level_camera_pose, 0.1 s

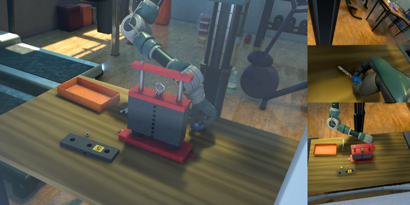R 206 575 864, -15 99 1, 94 14 32, 16, tips 15 30 125, 24 60 125, 6 62 125, -10 43 56, -22 42 51. Base. Camera 1395, 4 49 87, 100 -7 0
R552644466485599501594514532016t500500500i500500500m500500500r500500500l500500500 B500500500

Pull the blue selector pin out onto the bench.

R552644466485599501594514532002t500506498i500498500m499498499r500499500l501500501
